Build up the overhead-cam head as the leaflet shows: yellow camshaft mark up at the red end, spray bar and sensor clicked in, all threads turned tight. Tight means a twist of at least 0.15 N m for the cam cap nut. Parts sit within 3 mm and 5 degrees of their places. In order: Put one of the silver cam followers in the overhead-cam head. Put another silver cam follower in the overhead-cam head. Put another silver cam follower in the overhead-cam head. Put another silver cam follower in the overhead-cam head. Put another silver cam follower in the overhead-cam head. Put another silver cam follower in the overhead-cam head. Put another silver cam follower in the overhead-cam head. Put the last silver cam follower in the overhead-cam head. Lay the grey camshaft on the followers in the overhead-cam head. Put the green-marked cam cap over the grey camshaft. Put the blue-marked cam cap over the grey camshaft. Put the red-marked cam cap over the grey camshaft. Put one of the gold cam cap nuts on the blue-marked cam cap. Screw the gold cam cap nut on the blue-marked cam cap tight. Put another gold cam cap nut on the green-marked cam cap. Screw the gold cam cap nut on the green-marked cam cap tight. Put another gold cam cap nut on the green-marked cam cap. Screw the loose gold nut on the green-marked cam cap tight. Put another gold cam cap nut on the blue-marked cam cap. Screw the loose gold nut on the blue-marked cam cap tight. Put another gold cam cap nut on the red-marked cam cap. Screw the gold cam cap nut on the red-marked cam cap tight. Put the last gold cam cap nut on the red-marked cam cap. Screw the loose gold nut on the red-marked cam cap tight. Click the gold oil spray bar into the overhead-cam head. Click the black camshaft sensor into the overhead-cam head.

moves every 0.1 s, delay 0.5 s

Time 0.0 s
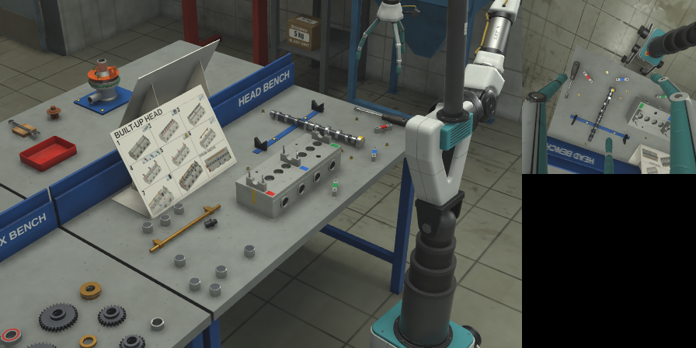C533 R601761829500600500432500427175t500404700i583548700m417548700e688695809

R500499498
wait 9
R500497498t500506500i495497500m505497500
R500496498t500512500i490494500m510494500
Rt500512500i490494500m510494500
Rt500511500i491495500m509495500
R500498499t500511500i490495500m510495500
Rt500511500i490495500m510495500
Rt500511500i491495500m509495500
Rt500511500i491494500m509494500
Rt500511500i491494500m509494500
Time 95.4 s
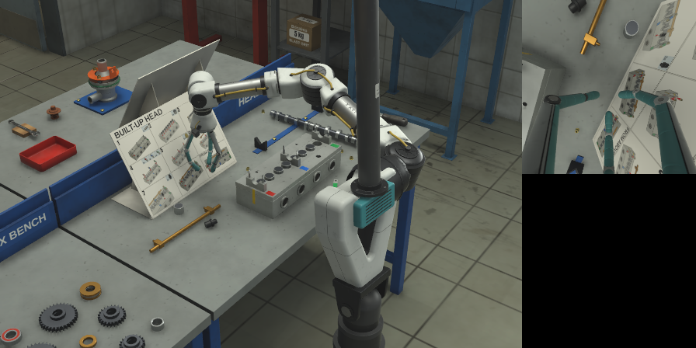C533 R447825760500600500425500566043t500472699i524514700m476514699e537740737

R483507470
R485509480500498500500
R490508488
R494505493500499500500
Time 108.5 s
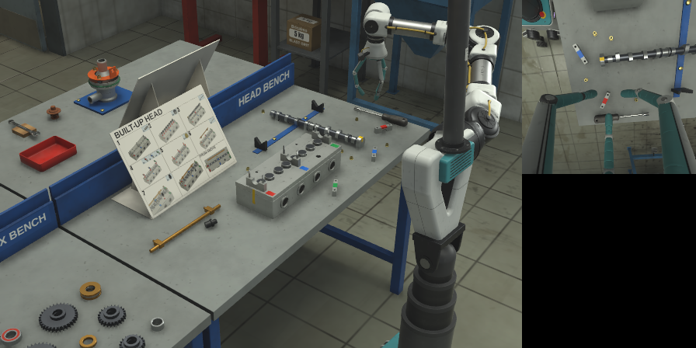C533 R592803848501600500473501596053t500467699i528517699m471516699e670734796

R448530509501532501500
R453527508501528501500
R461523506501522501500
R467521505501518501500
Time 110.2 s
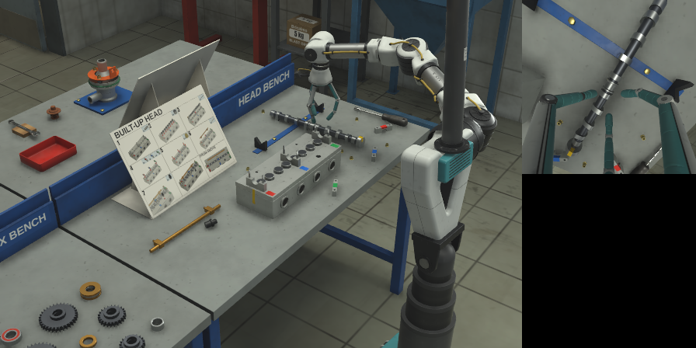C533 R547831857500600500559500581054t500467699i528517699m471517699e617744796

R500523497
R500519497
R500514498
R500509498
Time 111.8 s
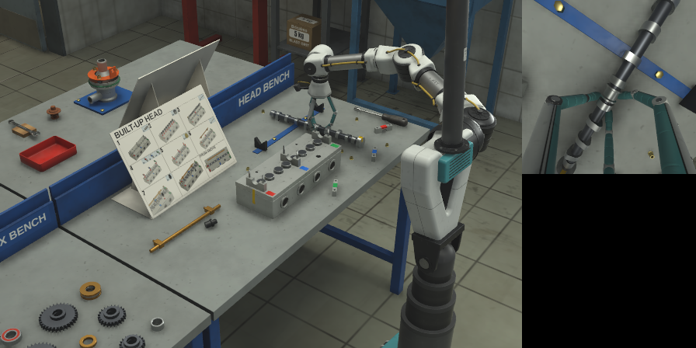C533 R547844856500600500559500581033t500476699i519511699m481511699e616750797

Rt500530488i465478480
Rt500532488i472475483m535480482
Ri473474483
hold
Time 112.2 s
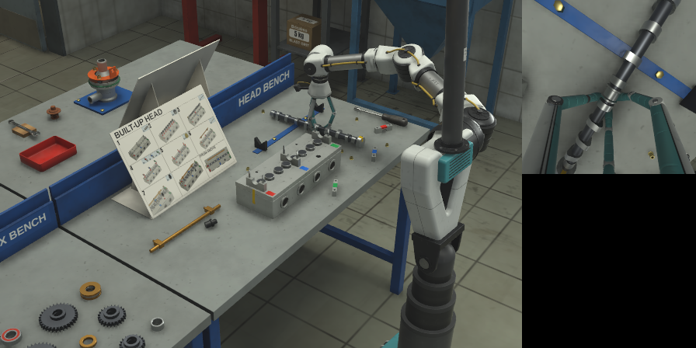C533 R547844856500600500559500581023t500479698i515509698m487507698e616750797

hold
R500490498i473472483
R500484498
R500476498500499501500i474471482m534481482
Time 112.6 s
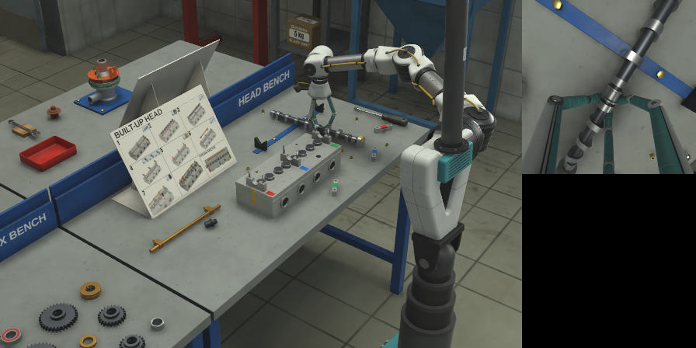C533 R547845856500600500559500581017t500481697i508510697m489506697e616750797

R500467497500496501500
R500459495500487501500t500532488i471472481m531480483e500486497
R500450494500477501500e500483497
R499448491500469500500i469474480m527479484e501482496
R498447488500464501500e502482497
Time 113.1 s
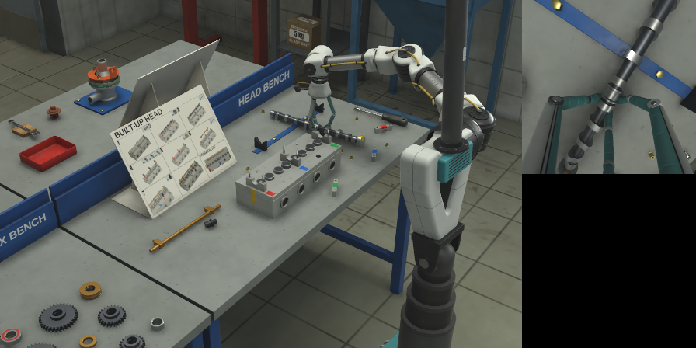C533 R547844857501600500559500581017t500481697i509509698m490506697e616750797

R496452483500461500500
R495456481500460500500t500533487i470473480
R493461477500460500500
R493464475500461501500i470473480m527479484
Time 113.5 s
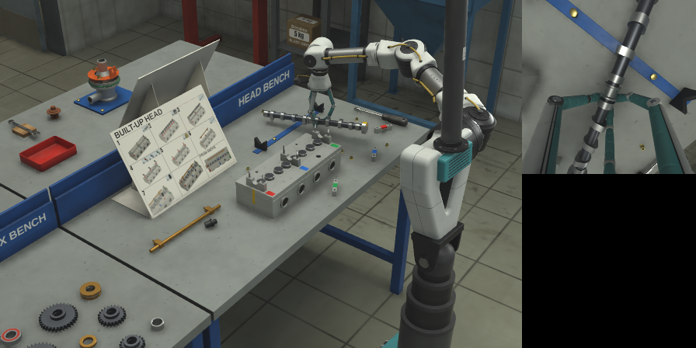C533 R546835856500600500549500587016t500479698i511507698m492506697e617745797

R492469472500461501500e504492500
R491472471500461501500e503492499
R490475469499461500500m526479485e498494498
R490478468499461500500e498494498
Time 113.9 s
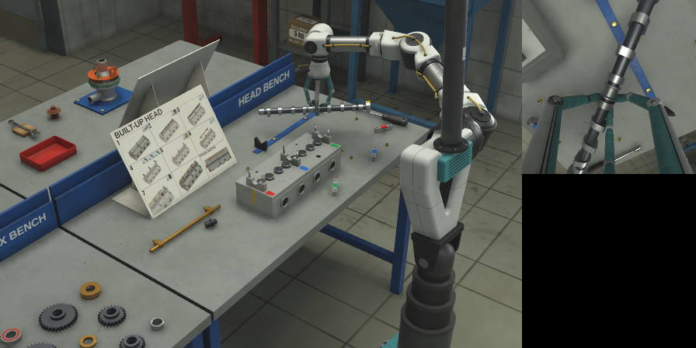C533 R546823853500600500515500599016t500480698i511507698m492506697e620739796

R490481467499461500500e499497499
R490483467500460500500i471472481m525479485e500497499
R490485467500460500500e497500500
R490488468499461500500e496500499
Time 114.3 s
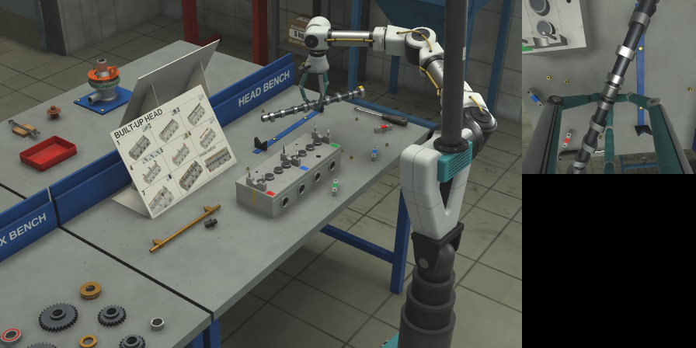C533 R543814846500600500471500596016t500479698i511507698m492506697e623735796

R489489468499461500500e494499499
R490489468499461500500m524478486e496501499
R490489467499461500500e495501499
R490490468499461500500e493501499
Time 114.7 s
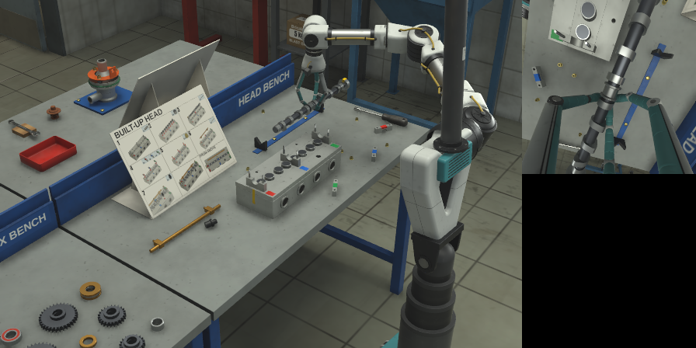C533 R539808835500600500429500570016t500479698i511507698m492505697e624733796

R490491468499461499500e493502498
R490491468499461500500i472472481m523478486e492502499
R490491468500460500500e493502499
R490490468500460500500e492500498
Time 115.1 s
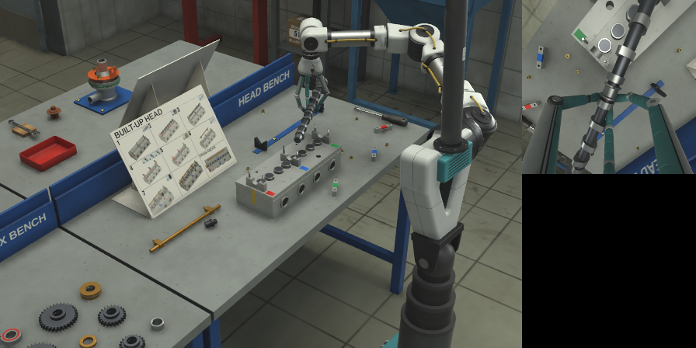C533 R536807826500600500406500533016t500479698i511506698m492505697e624732795

R490490468500460499500e492501497
R490490468500461499500i473471481m522478487e491501497
R490491468500461499500e490501497
R490491468500461500500e491503498
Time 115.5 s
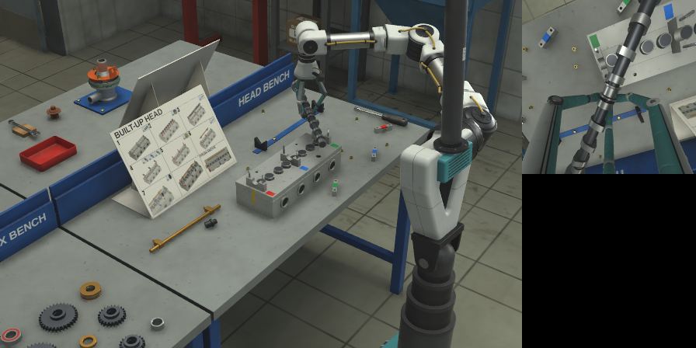C533 R532806816500600499401500490016t500479698i511506698m492505697e623732795

R490490468500461500500e488500497
R490491467500461499500t500534486i474471481m521478487e488500496
R489490467500461499500e487502496
R489491466500460499500e486503496
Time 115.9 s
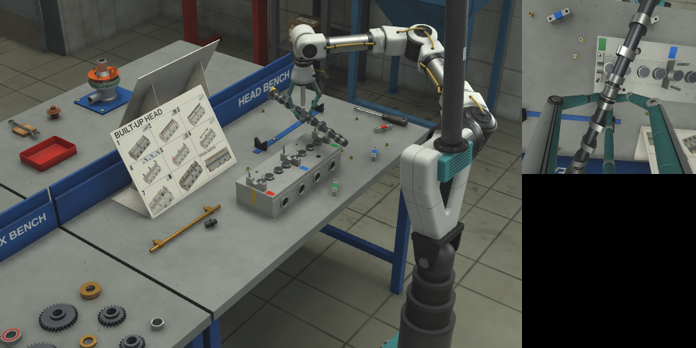C533 R530805808500600500412500452016t500479698i511506698m492505697e621732795

R489491466500460500500m520478488e485502496
R489491466500461500500e485500495
R489490465500461500500e485501495
R488490464501461500500e483501494
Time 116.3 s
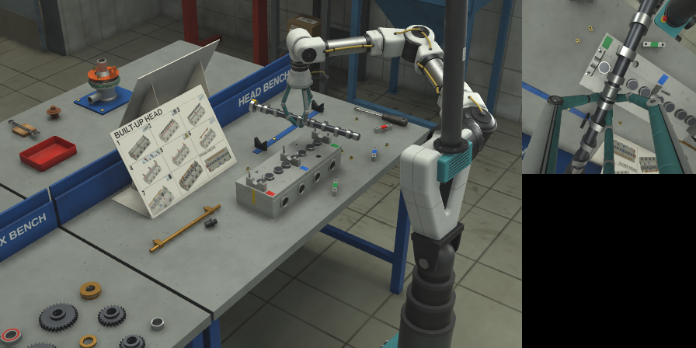C533 R526805797500600500445500416016t500479698i511506698m492505697e618732794

R488490463501461500500i475470481m519478488e482502494
R488492462501461500500e483499492
R488492462500461500500e482502493
R488491463500463500500e481501492
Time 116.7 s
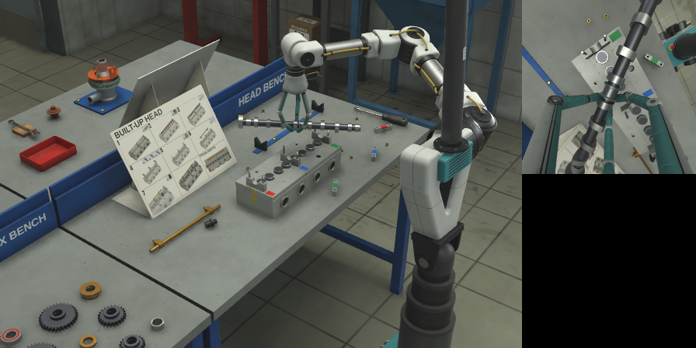C533 R522804786500600499487499401016t500479698i511506698m491505697e614733793

R489492464500466500500m518478488e482503493
R490493467501471500500e483500493
R491494471501475500500i475470481m517478489e485501493
R492494476501480500500e486501493
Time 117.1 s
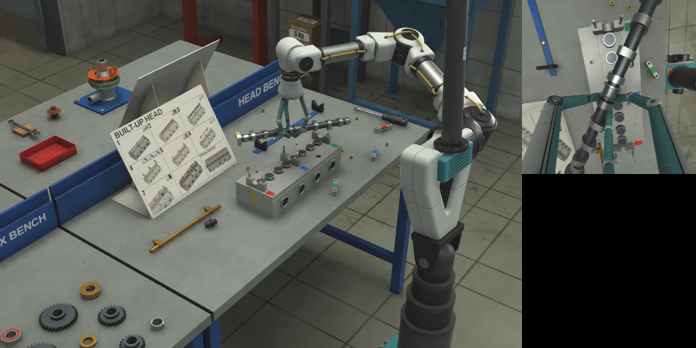C533 R518803775500600500530500405016t500479698i511506698m491504697e609733791

R495497481501485500500e491502496
R497500488501490501500e494504498
R499499493e499502500
Rt500535486i476470481m516478489e499502500
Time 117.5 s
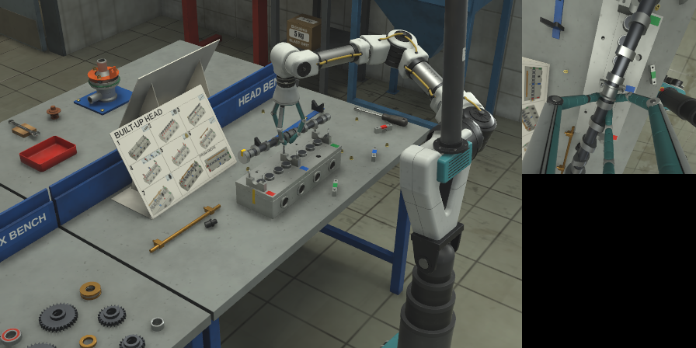C533 R515803764501600499565499424016t500479698i511506698m491504697e603734788

hold
hold
hold
hold
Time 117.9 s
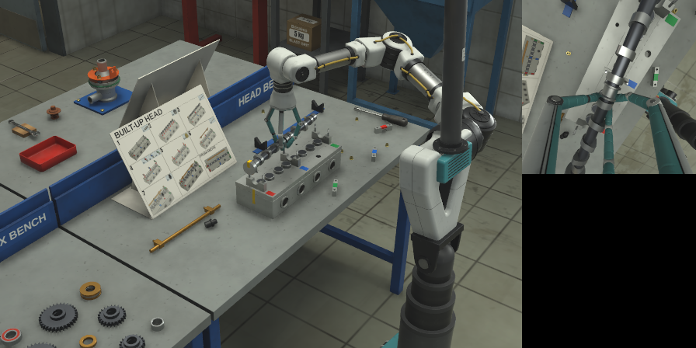C533 R513804758501600500578499438016t500479698i511506698m491504697e600735786

hold
Ri476470482m515478490
R501493497
hold
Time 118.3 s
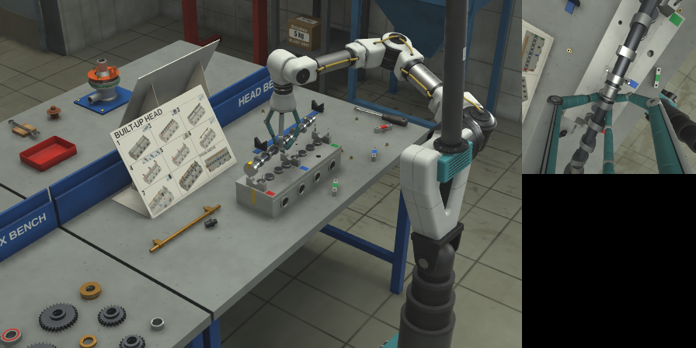C533 R512805757500600500579500439016t500479698i511506698m491504697e600735787

hold
hold
R501493498
hold
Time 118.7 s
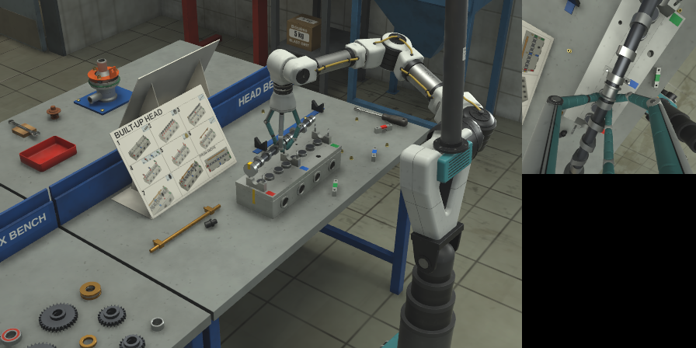C533 R512805757500600500579500439016t500478698i511506698m491504697e600736787

hold
R501497497502503499500i477471482m514477489e497499498
R501502496503506499500e495499497
R500508495504509498500e493500496
R500511494504510498500e492502496
R500512495504508498500e493504497
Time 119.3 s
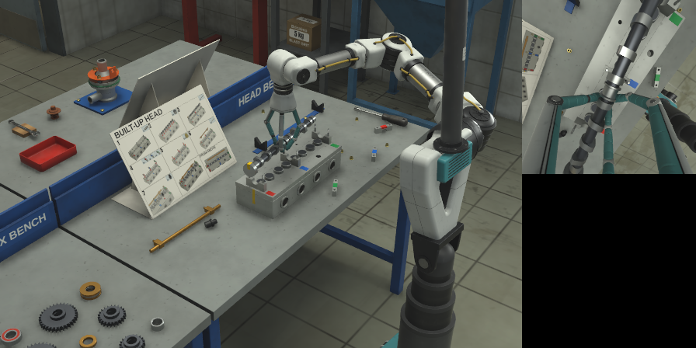C533 R512805757500600500579500439016t500478698i511506698m491503697e600736787

R501514495e495507499
R500514497e496509500
R500514497e498509501
R500513498e500509502
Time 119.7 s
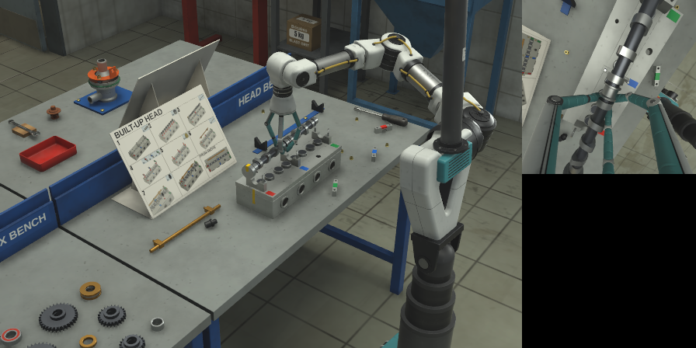C533 R513807757501600502576500435016t500478698i511506698m491503697e599736786

R501513498e500508502
R501510498e500508502
R501506498t500536485i478471483m515479490e500504501
Re499503500
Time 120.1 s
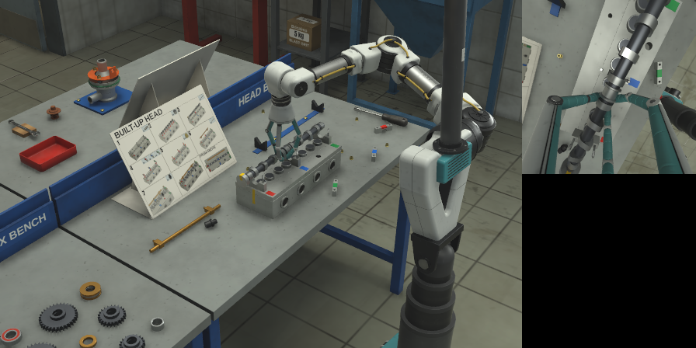C533 R513813756504600504571500430016t500478698i510506697m490502697e597738785

hold
hold
hold
hold
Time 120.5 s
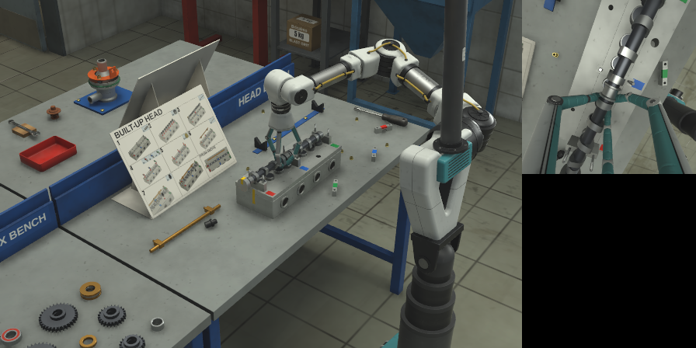C533 R513819756504600504572500430016t500479698i510505697m490502697e596741786

hold
R500504498500500500500t500518494i488487493m508490496
R499503498t500499500i500500501m500500501
R499502497i501501500m499501500
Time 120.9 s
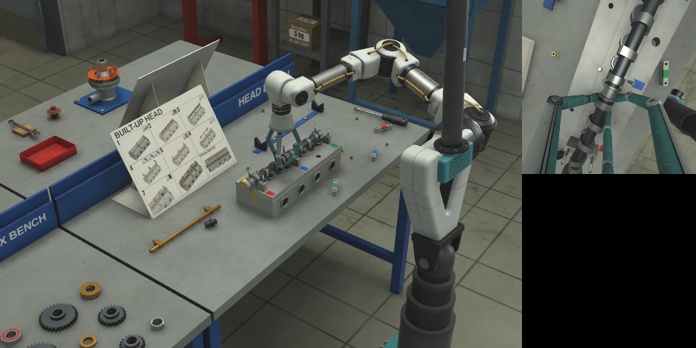C533 R513820756503600504572501430015t500479698i510504697m490501696e596741786

R499497497t500497500i502502500m498502500
R499489497t500497500i502502499m497502500
R499480498t500501500i500501500m499500501e500488497
R501470499t500495501i506504501m493504501
R503465502t500489501i513509502m484510502
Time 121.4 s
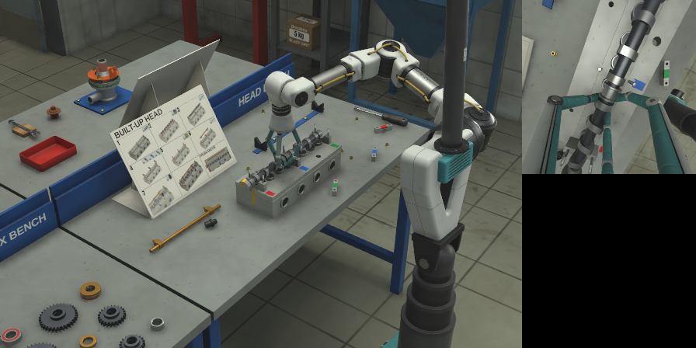C533 R513820756503600504572501430015t500480697i511503697m490501696e596742786

R510464511t500490500i516508501m481511501
R519472522499498500500t500493500i511507501
R528481534498496501500t500501500i502502500m497503500
R534486543498495501500t500504500m503500500e545501522
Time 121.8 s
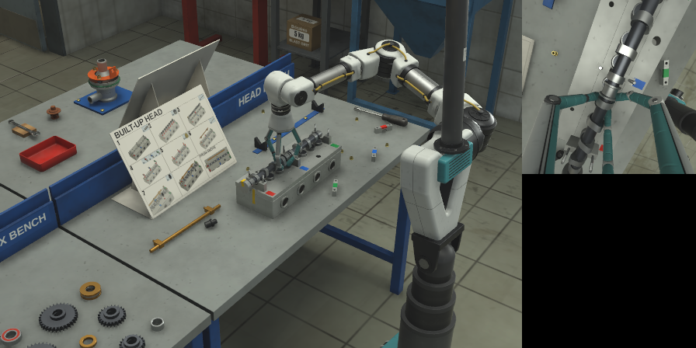C533 R512820756503600504572500430022t500475698i514506697m489503696e596741786

R537491545498494502500t500505500e549501521
R535494543498494501500e545503518
R531497537498495501500
R527499531
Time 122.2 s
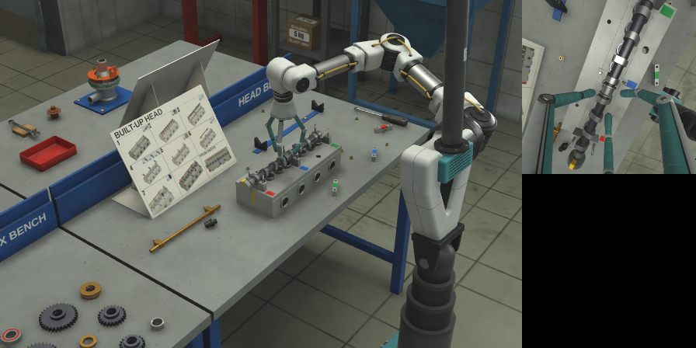C533 R515809758503600504572501431057t500463699i529516699m470516699e599736787

R520502524499498500500
R514504517
R508504509500499500500
hold
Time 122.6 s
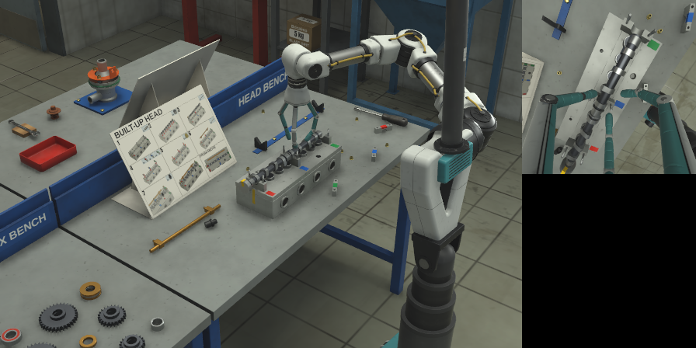C533 R525805773501600502576501435052t500468699i528516699m473516699e614736794

hold
hold
hold
hold
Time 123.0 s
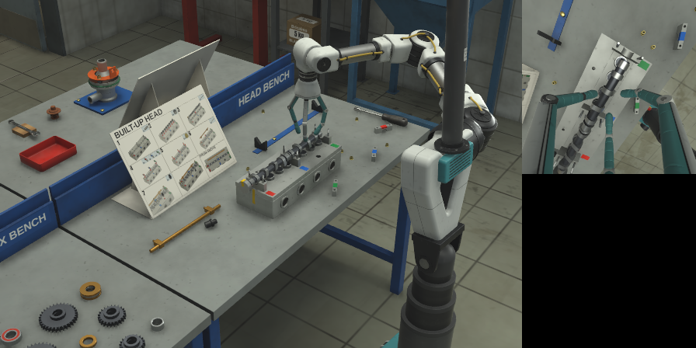C533 R533806782500600500578500438051t500468699i528516699m473516699e623738797

R500499499
R499499499
hold
hold
R500499499
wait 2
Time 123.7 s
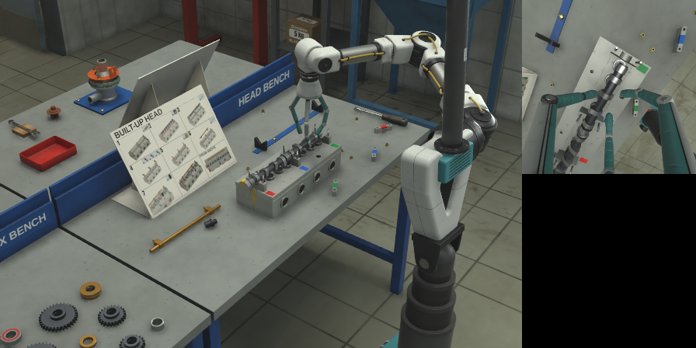C533 R534807783500600500578500438051t500468699i528516699m473516699e624739797

R499506499497499496500
R498514500493499492500
R497521500492499490500
R498524501494499492500
R499521499496499495500e489511499
R500516499e495508500
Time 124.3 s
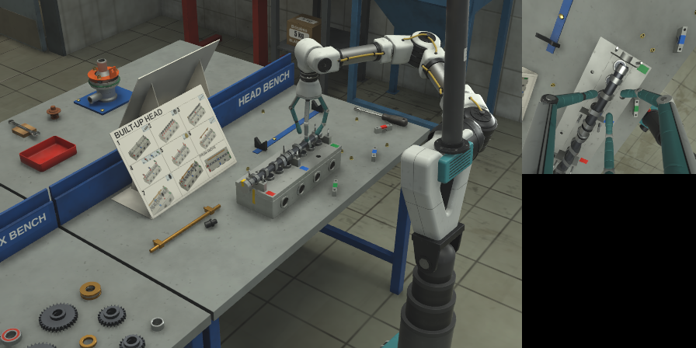C533 R533807784500600500579500438051t500468699i528516699m473516699e624739797

R500510498e497504500
hold
hold
Rt500502500i498499500m501499500
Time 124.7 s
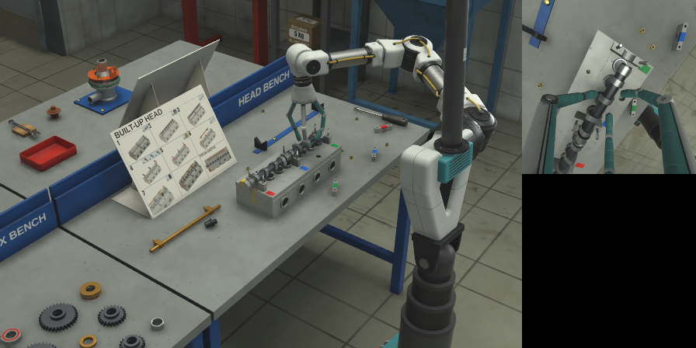C533 R533814784510599492579488440051t500468699i528516699m473516699e618742796

Rt500508500i493496500m506496500
Rt500511500i490494500m509494500
Rt500511500i490494500m509495500
Rt500511500i490494500m509495500
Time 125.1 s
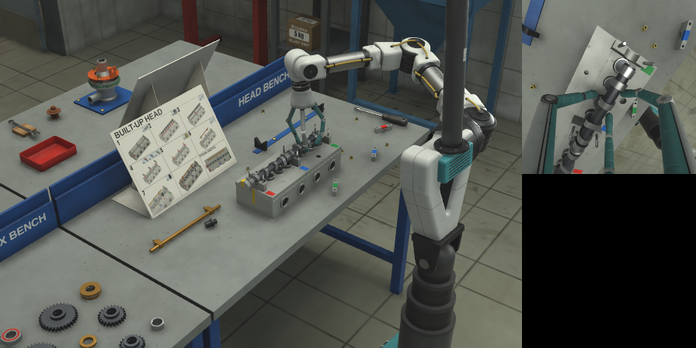C533 R533818784511599491579486440051t500468699i528516699m473516699e617744796

Rt500501500i495497500m505497500
Rt500510496i489493495m511494496
R501498498t500525489i472483485m528484486
Rt500539482i458475474m542475474
Rt500538482
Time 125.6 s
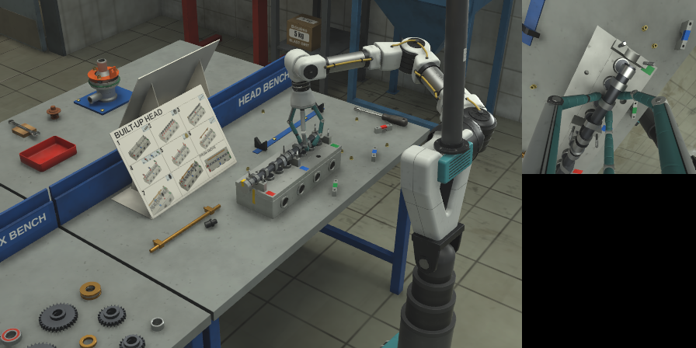C533 R533818784511599491579486440031t500478699i518511699m481511699e617744796

Rt500538483i460475475m540475475
hold
Ri461474476
hold
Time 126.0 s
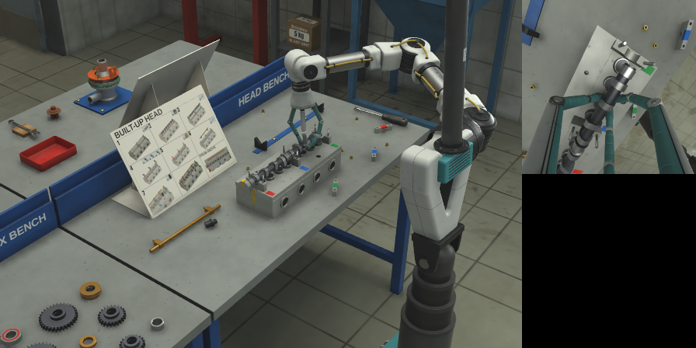C533 R533818784511599491579486440019t500480699i511508698m488508698e617744796

hold
R500491498
R500488499501500500500
R502486501502500502500
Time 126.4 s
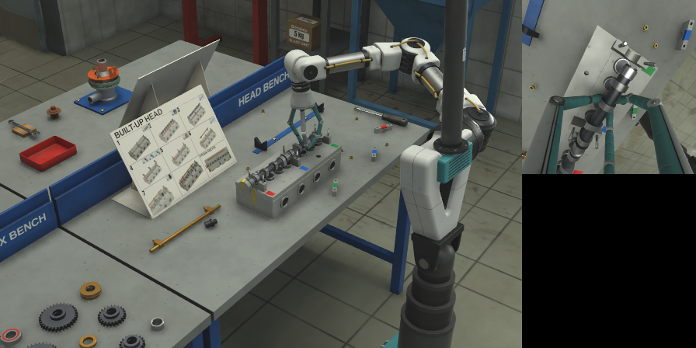C533 R533818784511599491579486440014t500483697i509507696m490507696e617744796

R504488503503500504500
R506488505505500506500
R508492507506500508500
R509494508507501509500i463474477m542475475
R510496509508501509500
R511497510508501509500m543475474
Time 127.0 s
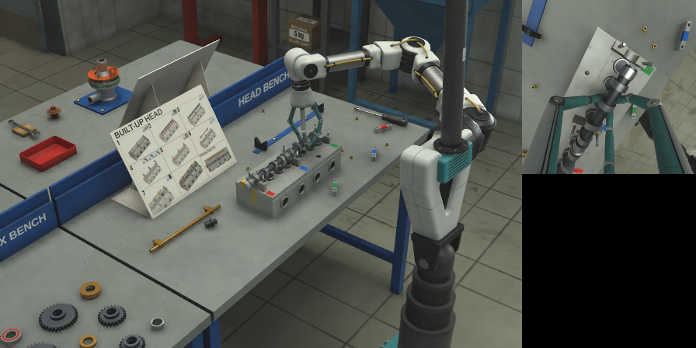C533 R533816784511599492579486440014t500483697i508507696m490507697e617743796

R511497509508501509500
R510498508507501509500
R508498507506501508500
R506497505504500506500
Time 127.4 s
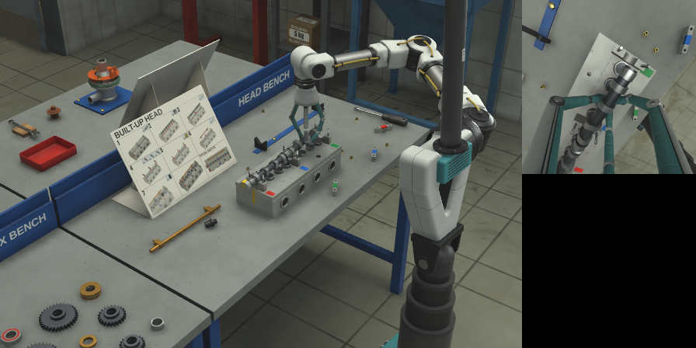C533 R534815785503600497580496440014t500483697i507507696m489507697e624742798

hold
hold
hold
hold
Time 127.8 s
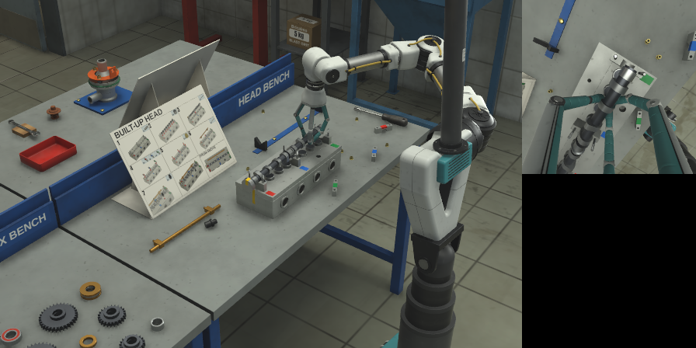C533 R536815788494600505579508440014t500483697i508507696m489507697e632744800

hold
hold
R500495497
hold
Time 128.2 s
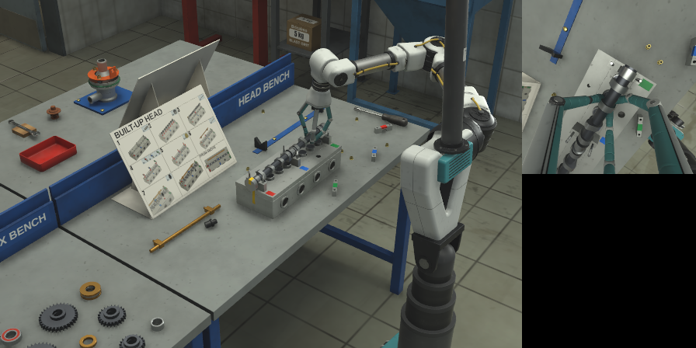C533 R537816790489599509579514440014t500483697i508507696m489507697e636744801

hold
R499496497499500499500
R499498497497500497500e494498499
R499500498496500496500
R499501499496500495500
R499501499496500494500
R499501499496500494500
